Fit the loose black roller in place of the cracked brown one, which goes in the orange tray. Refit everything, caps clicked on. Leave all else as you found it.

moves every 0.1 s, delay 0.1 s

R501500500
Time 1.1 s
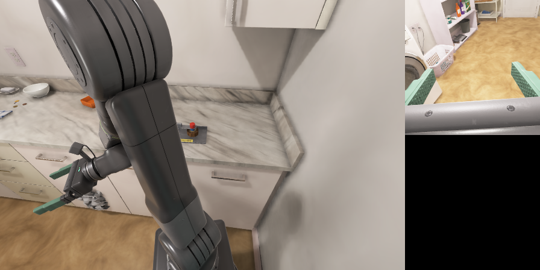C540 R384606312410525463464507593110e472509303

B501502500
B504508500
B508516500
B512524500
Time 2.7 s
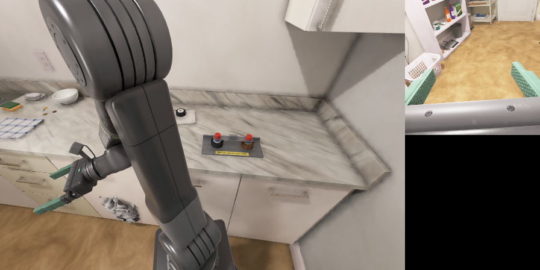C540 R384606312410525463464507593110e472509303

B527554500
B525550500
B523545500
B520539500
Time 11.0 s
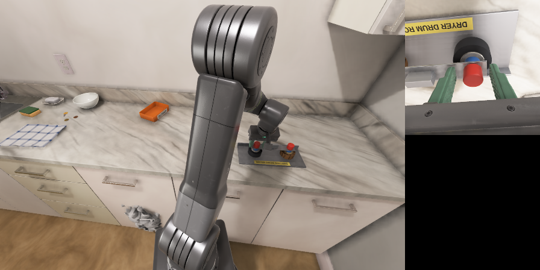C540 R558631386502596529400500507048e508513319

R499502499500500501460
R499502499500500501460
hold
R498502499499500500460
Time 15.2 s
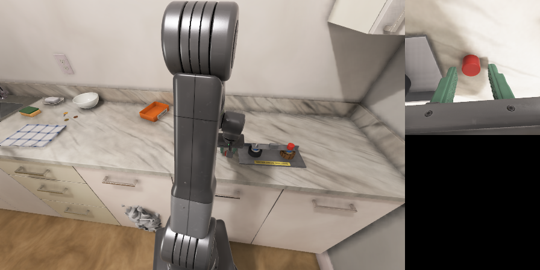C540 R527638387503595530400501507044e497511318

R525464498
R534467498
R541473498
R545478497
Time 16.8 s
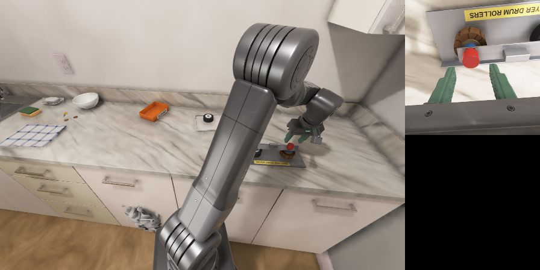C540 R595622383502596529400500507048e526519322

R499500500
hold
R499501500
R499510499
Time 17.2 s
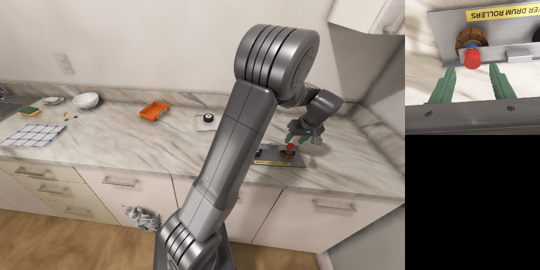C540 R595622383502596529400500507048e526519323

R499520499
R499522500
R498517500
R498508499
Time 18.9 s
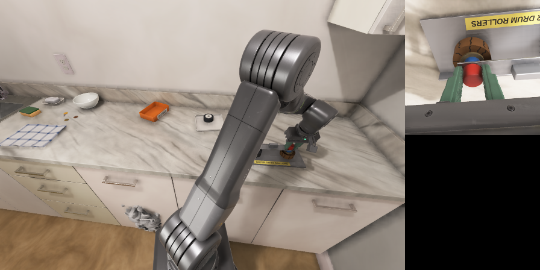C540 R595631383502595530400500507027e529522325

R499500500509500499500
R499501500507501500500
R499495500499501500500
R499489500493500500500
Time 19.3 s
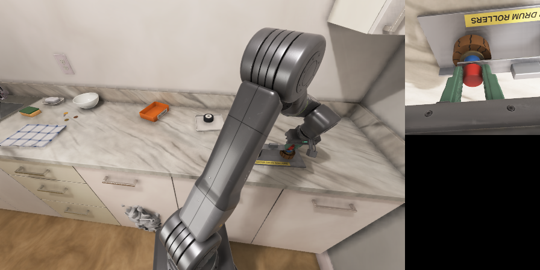C540 R595630384502592539400500508027e528521323

R499482500494500500500
R499480500
R499487499
R499495499
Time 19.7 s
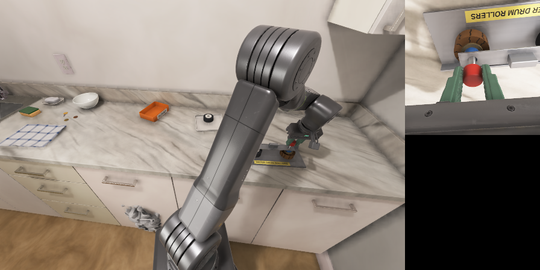C540 R595624384503595533400500507027e526519322

hold
hold
R504499490
R509501479499500500500
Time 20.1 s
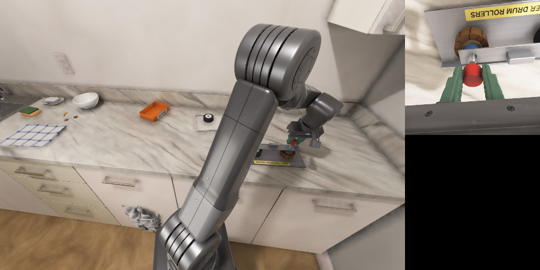C540 R596623382503595532400500507027e526519321

R514510468
R518520462499500500500
R518529461498500500500
R515535466
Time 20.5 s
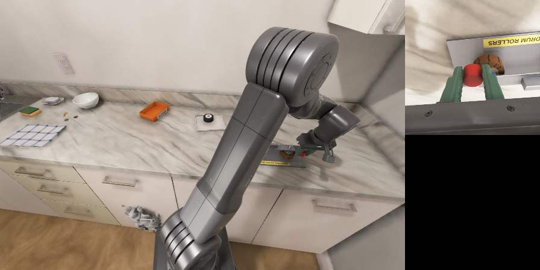C540 R603632367502595531400500507027e533521319

R510535477499500500500
R505532487499500500500
R501523494
R500512498499500500517
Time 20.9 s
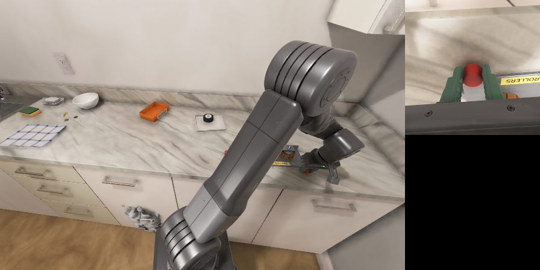C540 R606646360502596529400500507027e541525320

R499504499
hold
hold
hold
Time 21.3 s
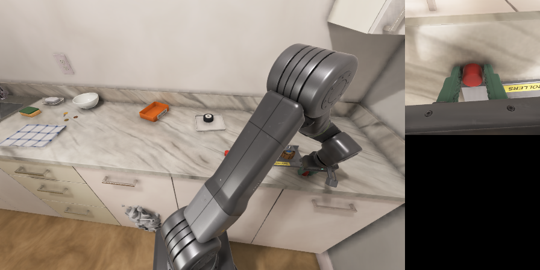C540 R607647360502596529400500507044e541526320

hold
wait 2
R499490500
R498479501
R492471506
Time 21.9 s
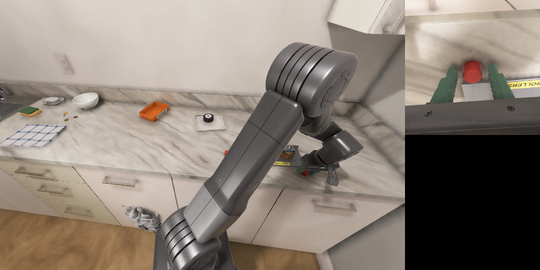C540 R606642360502596529400500507044e539524319

R484469513501500500515
R476470520
R469474525501500500500
R466478528502500500500
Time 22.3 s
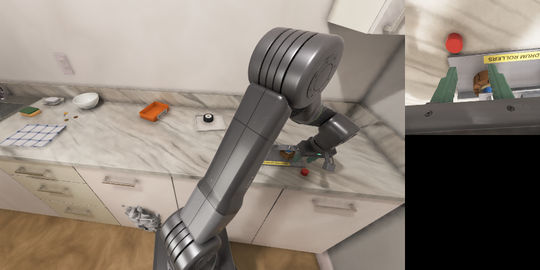C540 R595629370502595530400500507056e528518318

R465481529
R464484530501500500500
R465487529502500500500
R472491523
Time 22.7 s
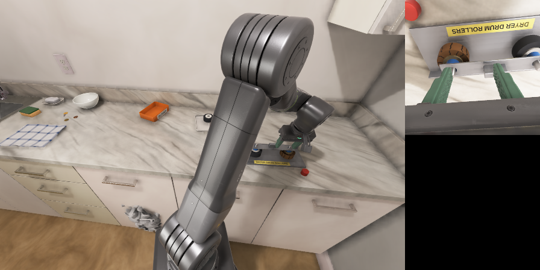C540 R580622383502595533400500508059e517515317

R481496515501499500500
R490499507
hold
hold
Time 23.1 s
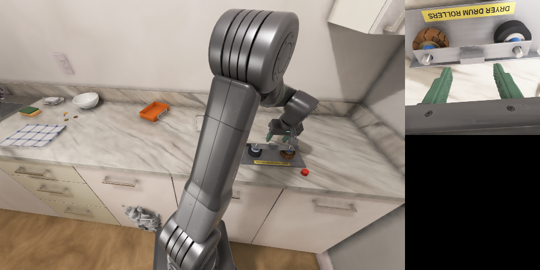C540 R576622386502594533400500507059e515514318

hold
R499509500
R499518500
R499519500
R499515499
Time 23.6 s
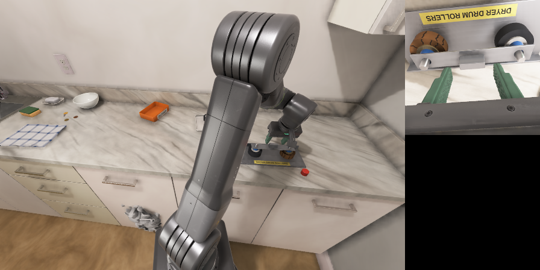C540 R577627386502594533400500507059e517516321

R499508499
hold
hold
R499499499500501500460
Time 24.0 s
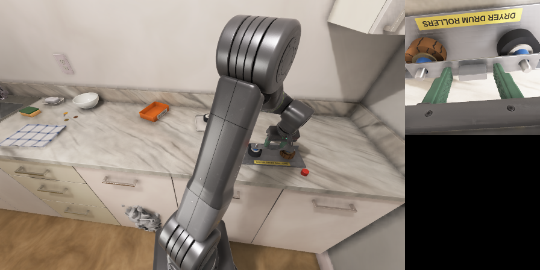C540 R576630386502594533400500507059e518516322

R499499499500501500460
R499499499500500500460
R499499499500500500460
R500499500500500500462
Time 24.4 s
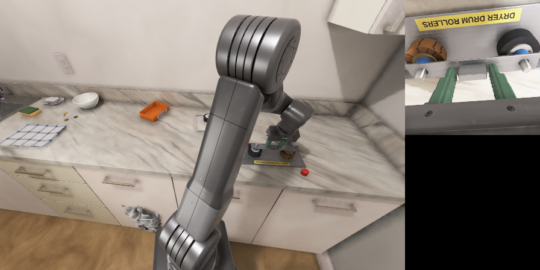C540 R576630386502594533400500507038e518516321

hold
hold
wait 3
R499493499
R499487499
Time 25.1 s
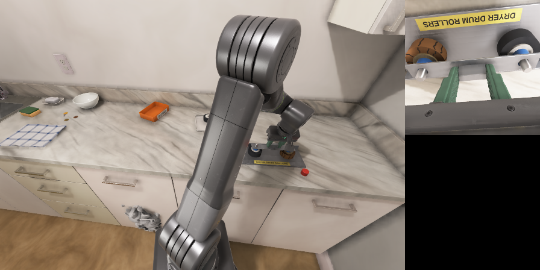C540 R577629386502594533400499507038e517516321

R499481499
R499480500
R499486499
hold
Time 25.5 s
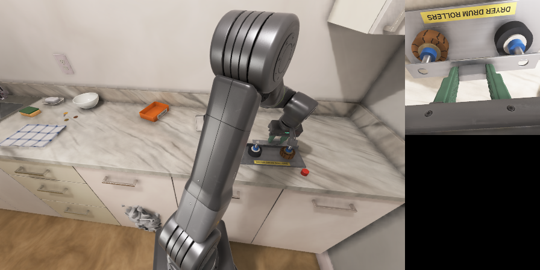C540 R577622386502594533400500507038e515514318

hold
R499499500
R498499498
R498497490
R498496479
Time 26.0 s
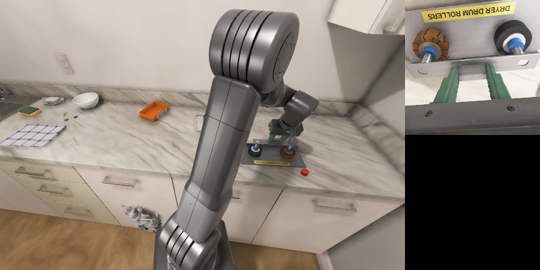C540 R576622384502594533400500507038e514514317

R497505466
R496518459
R496530462
R496538470
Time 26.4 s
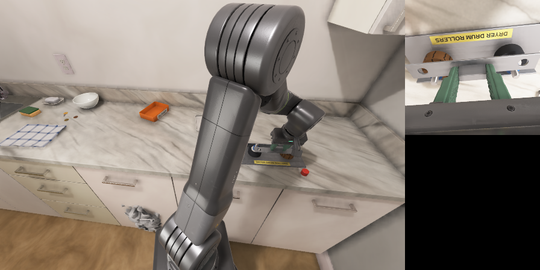C540 R576627370502594533400499507038e515512312

R497539481
R498533490
R499522496
R499512499500501500517
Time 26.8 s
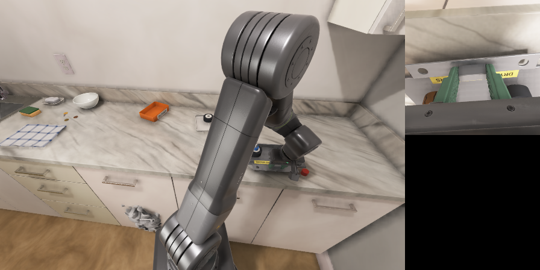C540 R575643363502594533400499507038e522516317

R499505500
hold
hold
R499499500
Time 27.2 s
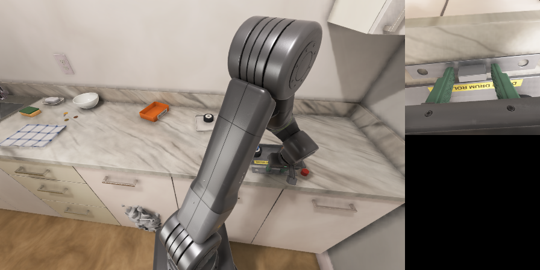C540 R575645363502594533400499508055e522516317

hold
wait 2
R499490499
R500479500
R503468504
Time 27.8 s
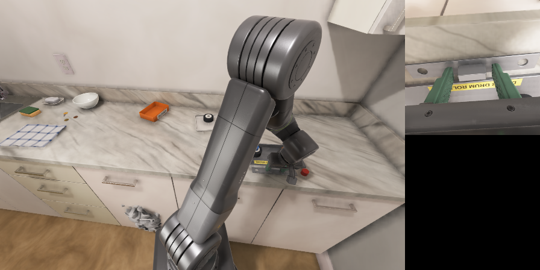C540 R575642363502594533400499508055e520515315

R509463510500499500491
R519465520501499499500
R528472528
R532483534
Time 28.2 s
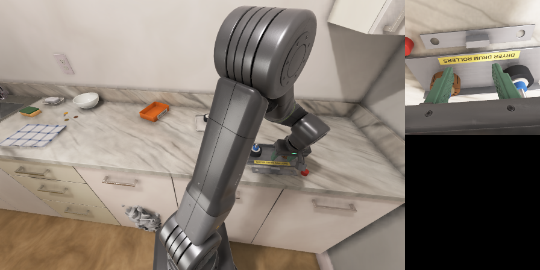C540 R581628370503594534400500507054e518514314

R533494535
R526504527501500500500
R516509517
R506506507
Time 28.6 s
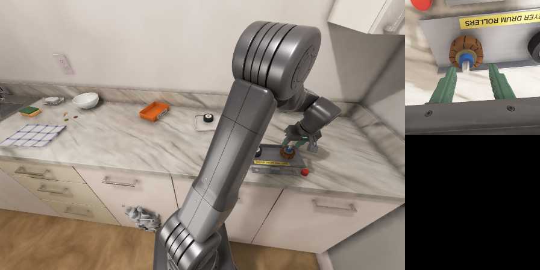C540 R594627383502594534400499507046e527520323

R501502501
hold
hold
R499507499
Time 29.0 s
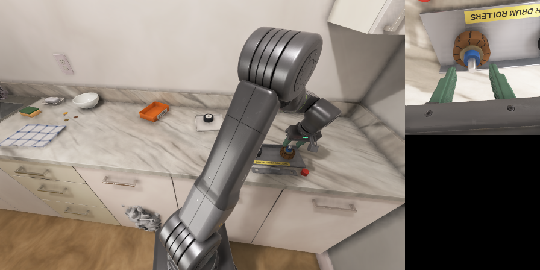C540 R595628384502594534400500507046e528520323

R499514499
R499515499
R499511499
R499505499
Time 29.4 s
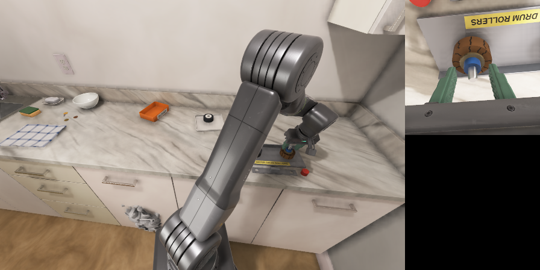C540 R595633384502594534400500507046e530522325

hold
hold
R499499500500500499460
R499499500500500499460
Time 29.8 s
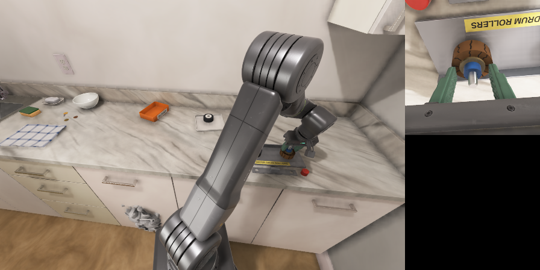C540 R595634384503594534400500507046e530522325

R499499499500500500460
R499500499500500500467
hold
hold
hold
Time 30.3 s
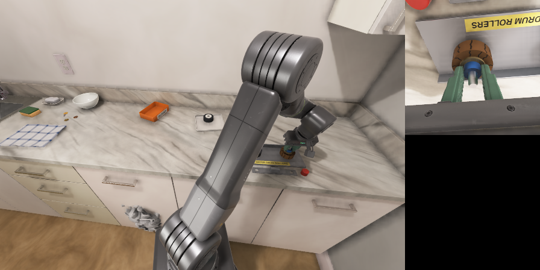C540 R595634384503594534400501507024e530522325

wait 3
R499491500
R499482500
R499474499
R499473499
R499482499
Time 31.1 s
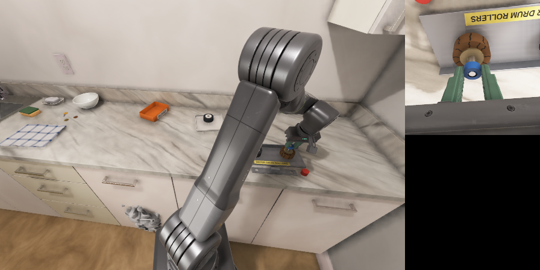C540 R595626384503594534400501507024e526519322

hold
hold
R505495499
R513492498
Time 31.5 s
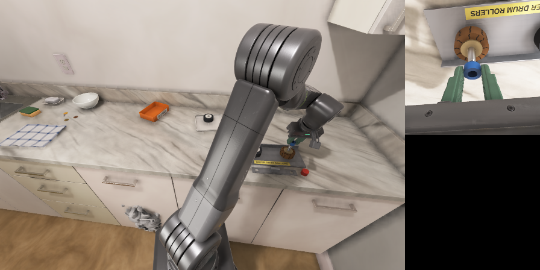C540 R595623384503594534400500507024e526519321

R525500497
R536511496
R541520495
R540525494
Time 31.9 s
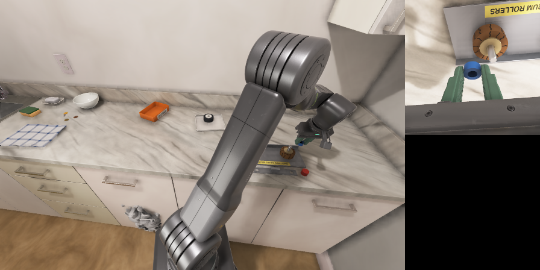C540 R608625383503594534400500507024e537525325

R537528495
R533531496
R525531497
R516527498
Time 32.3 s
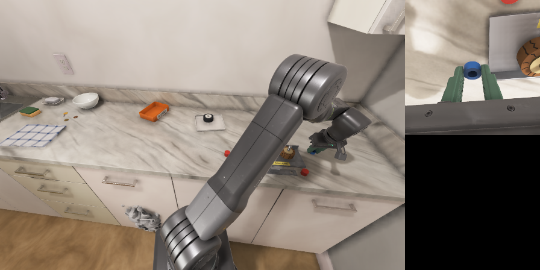C540 R624638381502594534400500507024e550536329

R506518499
R501510499500500499517
R499504499
hold
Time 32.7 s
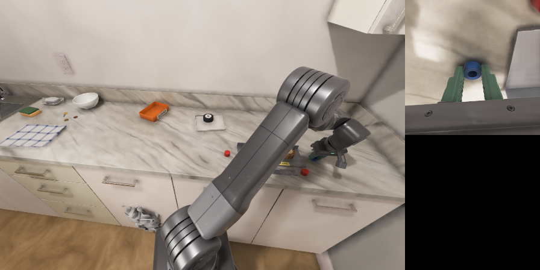C540 R627646381503594534400501507024e553539330

hold
R499500499
hold
hold
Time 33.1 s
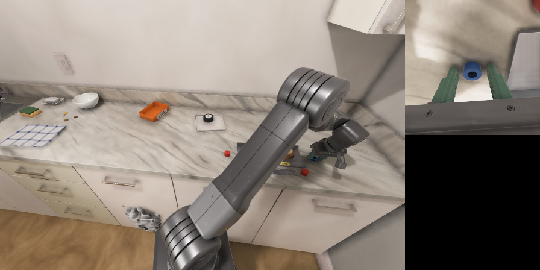C540 R627646381503594534400501507041e553539330

hold
R499492499
R498484500
R493470500
R486460501500500500540
R474456502
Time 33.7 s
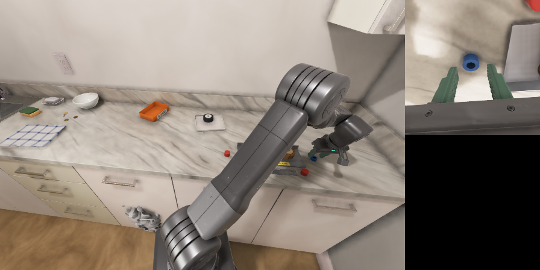C540 R624634381503594534400501507041e547533328

R464459504
R456467505500500501500
R452478505
R455498505
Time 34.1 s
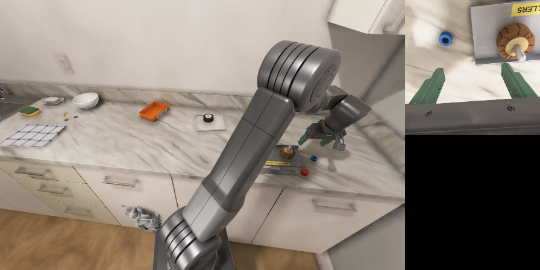C540 R606620383503594534400501507081e532522323

R462516504
R476526503
R489526501
R497516500
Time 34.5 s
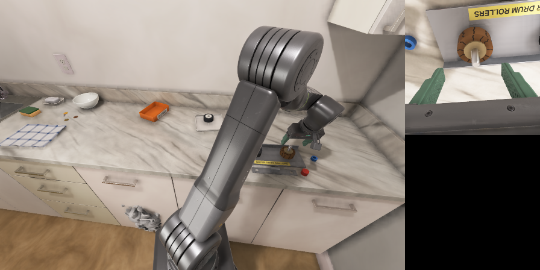C540 R596628384503594534400500507081e528521324

R499505499
hold
R499499499
R499501499
